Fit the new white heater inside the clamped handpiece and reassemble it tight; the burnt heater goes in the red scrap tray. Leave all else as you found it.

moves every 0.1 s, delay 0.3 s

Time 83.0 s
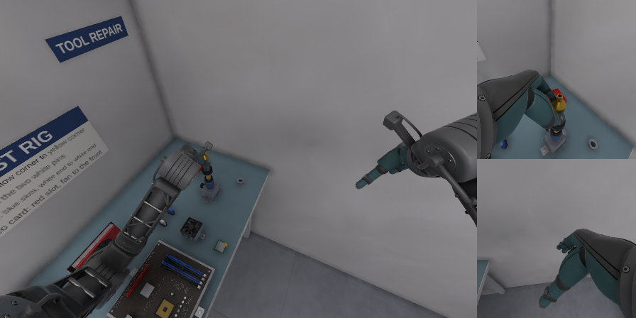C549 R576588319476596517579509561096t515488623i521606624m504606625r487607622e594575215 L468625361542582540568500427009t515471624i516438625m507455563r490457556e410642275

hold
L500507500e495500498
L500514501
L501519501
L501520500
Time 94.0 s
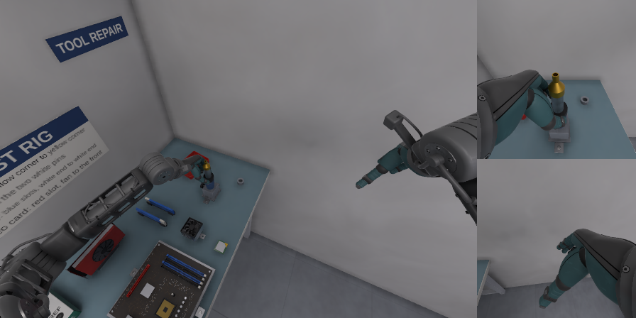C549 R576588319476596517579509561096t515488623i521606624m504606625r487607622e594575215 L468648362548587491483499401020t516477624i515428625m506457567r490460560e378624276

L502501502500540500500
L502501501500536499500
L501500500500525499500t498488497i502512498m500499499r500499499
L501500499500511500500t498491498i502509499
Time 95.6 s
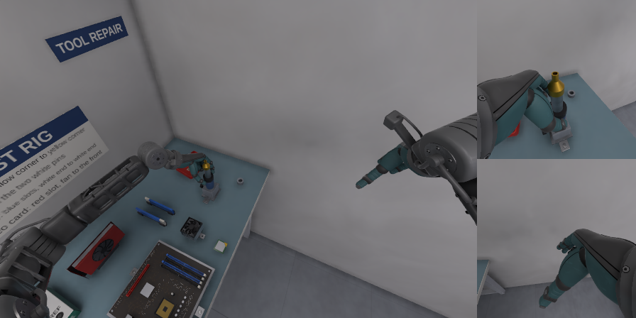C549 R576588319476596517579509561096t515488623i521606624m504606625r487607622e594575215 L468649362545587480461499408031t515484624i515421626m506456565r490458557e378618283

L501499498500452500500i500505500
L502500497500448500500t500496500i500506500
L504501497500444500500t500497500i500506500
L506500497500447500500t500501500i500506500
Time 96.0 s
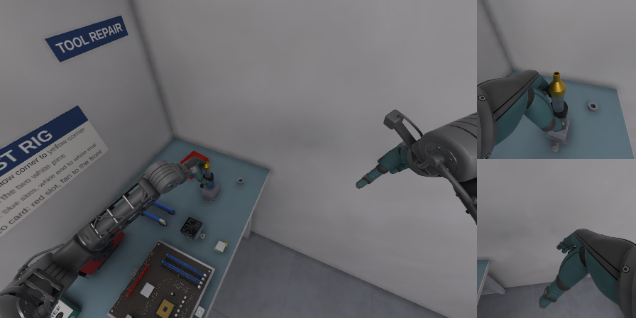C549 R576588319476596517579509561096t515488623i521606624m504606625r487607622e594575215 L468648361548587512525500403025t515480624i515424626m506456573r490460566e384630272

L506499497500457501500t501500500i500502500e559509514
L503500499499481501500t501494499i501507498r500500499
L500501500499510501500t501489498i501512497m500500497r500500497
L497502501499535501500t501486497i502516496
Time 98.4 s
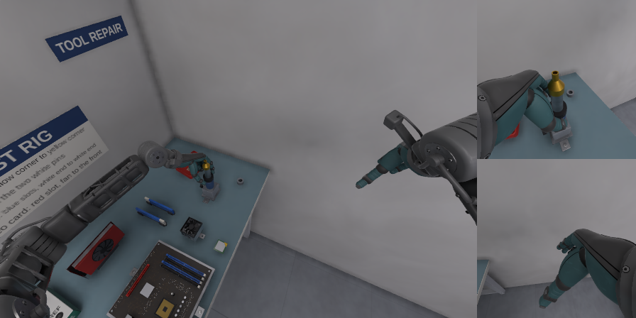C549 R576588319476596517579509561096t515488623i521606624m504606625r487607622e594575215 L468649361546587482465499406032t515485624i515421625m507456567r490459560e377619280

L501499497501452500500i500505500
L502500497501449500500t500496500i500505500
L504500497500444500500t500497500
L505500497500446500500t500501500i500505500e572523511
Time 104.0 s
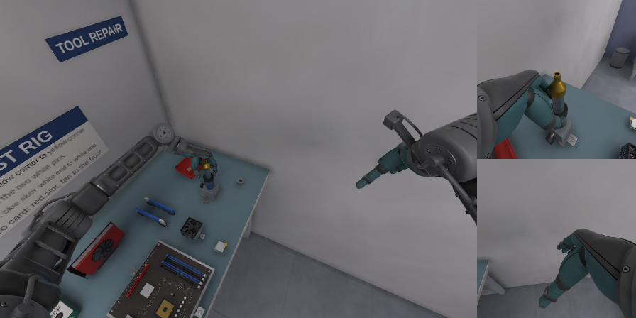C549 R576588319476596517579508561096t515488623i521606624m504606625r487607622e594575214 L468648362526587457415499447022t515479625i515429625m507455563r489457556e387614296

L499501496501461500500t501505500i499496500
L500500496501462499500t500509500i500492500m500501504r500501504
L500499496500462499500t500507500m500501506r501502506e501521476
L500499497500460499500t500494500i501504500m500501511r501502510
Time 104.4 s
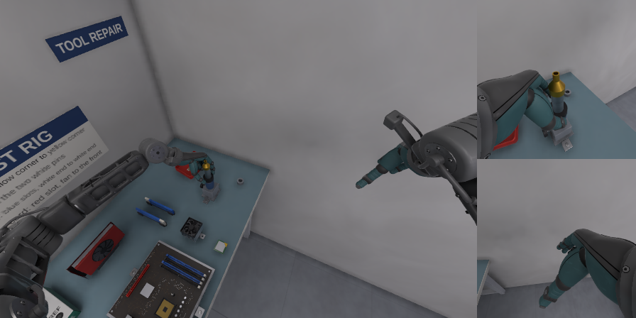C549 R576588319476596517579509561096t515488623i521606624m504606625r487607622e594575215 L468649362542587474449499414024t515480625i515426625m507455563r489457556e377613287

L500499498501457500500t500493500i501505500
L501499498501454500500i500505500
L502499498500450500500t500495500i499500500
L503500497500444500500t500496500i500499500e565537505
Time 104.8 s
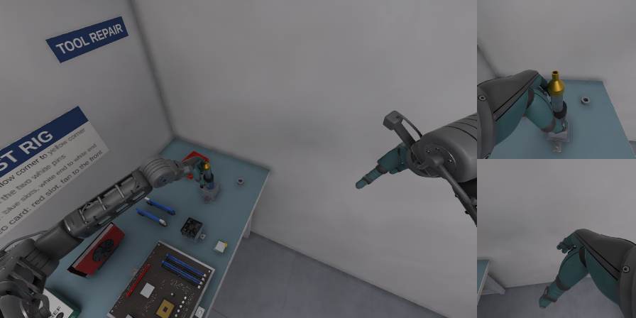C549 R576588319476596517579509561096t515488623i521606624m504606625r487607622e594575215 L468649361550587501504499400028t515483625i515422625m507457571r490460564e376620277

L504500497500445500500t500499500i500502500
L505499498500454500500t501495498i501507499m500500499r500500499
L504499499500472501500t501490497i501511498m500500497r500500497
L500500500499501501500t501487497i501512498e498498503
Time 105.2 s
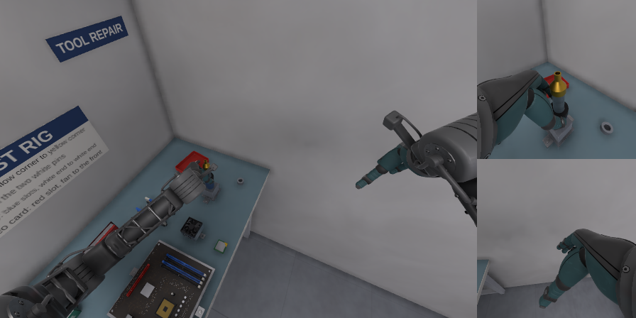C549 R576588319476596517579509561096t515488623i521606624m504606625r487607622e594575215 L468649361535587536571500430023t515478625i515424625m507457574r490460566e396637274

L497501502499528501500t501489498m500500497r500500497e460491495
L495501503500547501500i502513498m500500497r500500497
L496501504500555501500t501488498m500500497e429470491
L498500504499554500500i501511498m500500497r500500497e435461499
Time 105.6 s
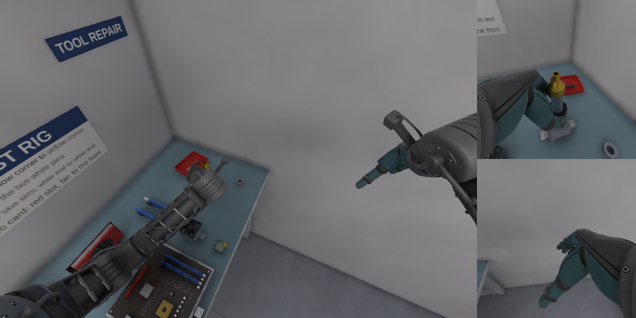C549 R576588319477596517579508561096t515488623i521606624m504606625r487607622e594575215 L469649361527587542585500447020t515476624i515427625m507457571r490460563e411641276

L499500504499551500500m500500497r500500497e448457507
L501501503500547500500e460456514
L501501502500542499500i502511498m500500497r500499497
L501501502499539499500
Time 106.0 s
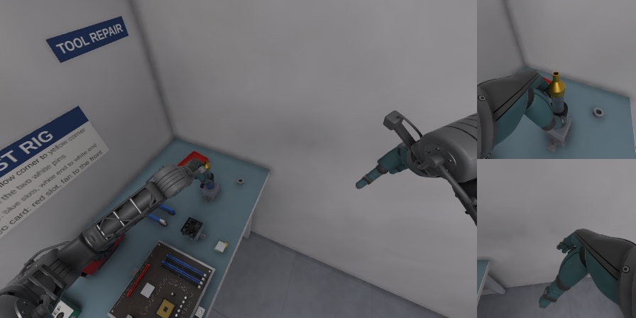C549 R576588319476596517579509561096t515488623i521606624m504606625r487607622e594575215 L468649361547587512525499403020t516477624i515428625m507456568r490459560e385630274

L502502503499538499500e498473526
L502501503499538500500t500489498m500499498r499499499
L502501503500538500500e523503524
L503501502500537499500
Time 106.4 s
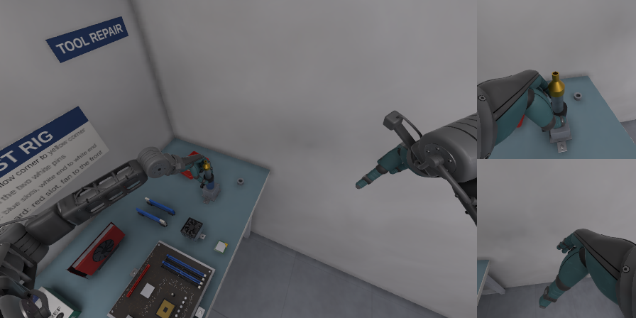C549 R576588319476596517579509561096t515488623i521606624m504606625r487607622e594575215 L468649362546587482465499406020t515476624i515427625m507456565r490459557e372612282

L503501501500535499500
Lt499494499i500506499
L500501498500493500500t501500500i501500500
L498501497500473501500t500502500i500497500
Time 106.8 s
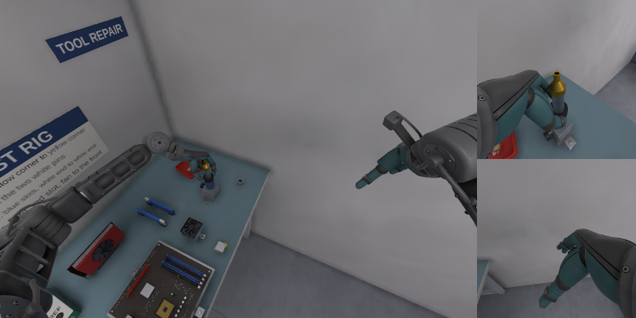C549 R576588319476596517579508561096t515488623i521606624m504606625r487607622e594575215 L468649362531587461421500438021t516477624i516428625m507455563r489458556e380611293

L498501496500465501500t500503500i500495500
L500500496500463500500t500509500i499493500m500501503r500501502e475498474
L500499496500463499500i500492500m500501506r500501505e485511473
L500499496501462499500t500505500i500497500r501502507e495520474
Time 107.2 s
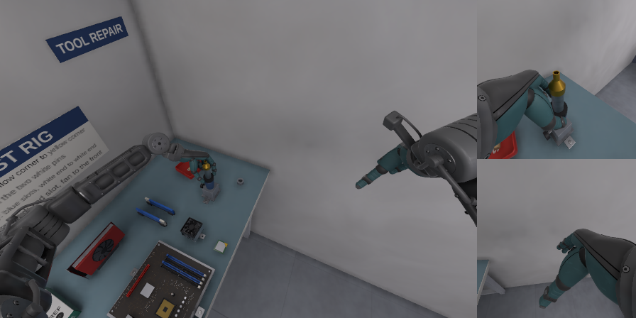C549 R576588319476596517579509561096t515488623i521606624m504606625r487607622e594575215 L468649362537587468436499423025t516480625i516425625m507455563r489458556e376608290

L500499497501462500500m500500506r501501506
L500499498500461500500t500493500i500505500m500500506r500501506
L500500498500457500500t500494500i500505500
L501500498501453500500i500505500r500500502
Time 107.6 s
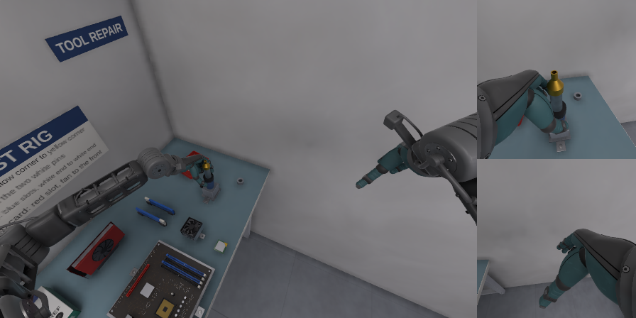C549 R576588319476596517579509561096t515488623i521606624m504606625r487607622e594575215 L468649361548587489479499402034t515487625i515419625m507457568r490460562e372612282

L502500497501448500500t500496500i500504500
L503500497500443500500t500496500i500504500
L505500497500447500500t500496500i500504500e571526513
L506500498500457500500t500500499i500504500e560513515
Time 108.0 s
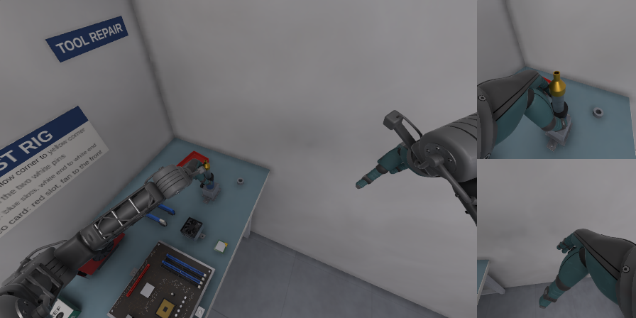C549 R576588319476596517579509561096t515488623i521606624m504606625r487607622e594575215 L468649361545587521542500409026t515481625i515424625m507457574r490460566e383629274

L503500499499481501500t500497499i500502499
L500500500499510501500t500492499i500507499m500500499r500500498
L496501502499535501500t501488498i501512498m500500497r500500497
L495501503500551501500t501488498i502513498e430476490
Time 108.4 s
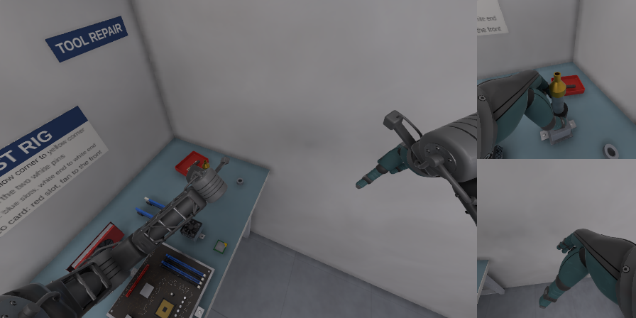C549 R576588319477596517579508561096t515488623i521606624m504606625r487607622e594575215 L469649361522586545590500457023t515479624i515427626m507457574r490460566e410641277

L497501503500556501500t500486497m500500497r500500497e428464493
L498500503500553500500i501512498m500500497r500500497
L500500503499549499500m500500497
L501501503499545499500m500500497r500500497
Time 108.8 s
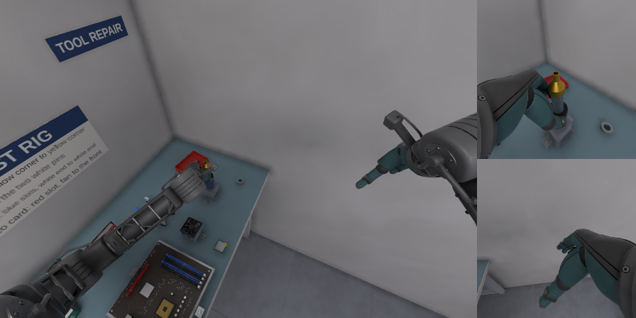C549 R576588319476596517579509561096t515488623i521606624m504606625r487607622e594575215 L468649361541587527555500416020t517478624i516428625m507457571r490460563e395636275

L501501503500541500500
L501501502500538500500t500488497i502514497m500500497r500499497
L501502503499536499500e500476524
L501501503499536499500m500500497r500499498
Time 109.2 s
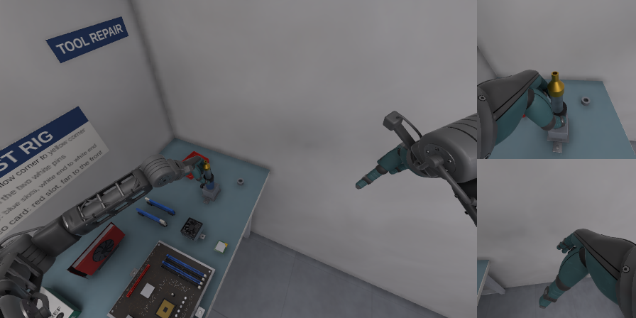C549 R576588319476596517579509561096t515488623i521606624m504606625r487607622e595576214 L468649361549587494488499401020t515476624i515427626m507456567r490460560e374618278

L502501502500537500500
L502501502500536500500
L502501502499534500500i501512498m500499499r500499499
L501500500500517500500t500494499i501506499
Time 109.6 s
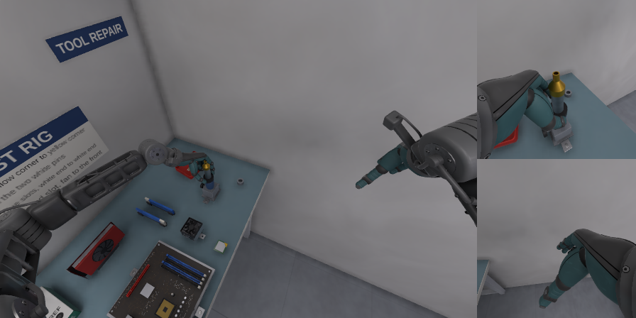C549 R576588319476596517579509561096t515488623i521606624m504606625r487607622e594575215 L468649362537587467434500425020t516477624i515428625m507456564r490459557e376607291

L500500499500491500500t500501500i500499500m500500501r500500501
L497501497500472501500t500501500i500497500m500501501r500501501
L497501496500465500500t500503500i500495500e467486477
L500500496501465500500t500508500i500493500m500501503r500501503e476496476
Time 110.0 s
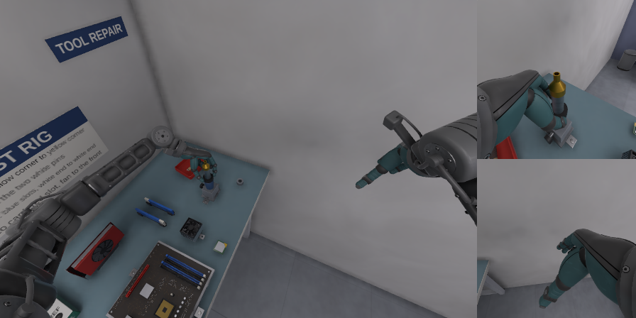C549 R576588319476596517579508561096t515488623i521606624m504606625r487607622e594575215 L468649362529587459419500441022t516479624i515428625m507456563r490458556e382609295

L500499497501465500500i500493500m500500506r500501505e486508476
L500499497500464499500i500496500m500500506r500501506
L500500497500464499500m500500506r500500505
L500499498500463500500t500494500i500505500m499500505r500500504
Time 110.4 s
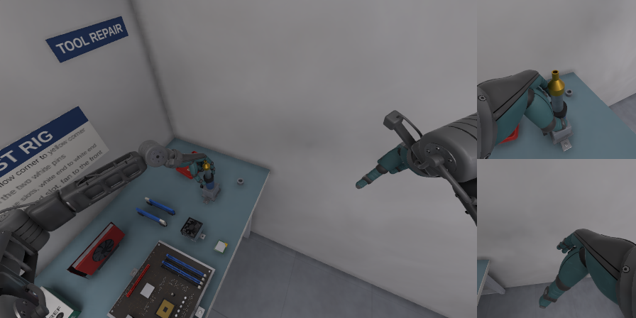C549 R576588319476596517579509561096t515488623i521606624m504606625r487607622e594575215 L468649362544587479459499409031t515485624i515420625m507457567r490459560e372608285

L500499498500458500500
L501500497501452500500i500505500
L502500497501447500500t500496500i500505500
L503500497500443500500i500505500
